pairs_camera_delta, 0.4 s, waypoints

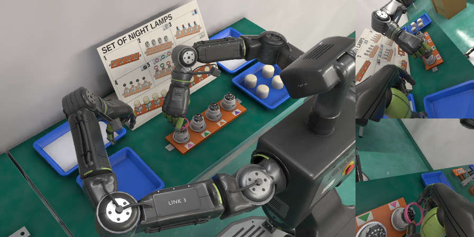R 10 20 1361, 0 67 74, -23 72 -65, 26, tips 16 19 107, 16 74 108, 6 45 64, -10 41 58, -22 41 52. L -158 41 1217, 1 67 74, -62 58 -52, 40, tips 15 -9 124, 15 -84 125, 7 -43 74, -10 -40 66, -22 -39 59. Base. Camera 1106, 0 -67 -75

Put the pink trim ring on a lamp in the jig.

R: position x=+0 y=+4 z=+2 rotation rx=+0.0 ry=+0.0 rz=+0.1 grip=-15 thumb thumb_x=+0 thumb_y=+3 thumb_z=-1 index index_x=+0 index_y=-5 index_z=-1 middle middle_x=+0 middle_y=-1 middle_z=+1 ring ring_x=+0 ring_y=-1 ring_z=+1 little little_x=+1 little_y=+0 little_z=+0 | L: position x=+0 y=+1 z=+0 grip=-1 thumb thumb_x=+0 thumb_y=+0 thumb_z=+0 index index_x=+0 index_y=+0 index_z=+0 middle middle_x=+0 middle_y=+0 middle_z=+0 ring ring_x=+0 ring_y=+0 ring_z=-1 little little_x=+0 little_y=+0 little_z=+0 | base forward=+0 left=+0 turn_left=+0.0
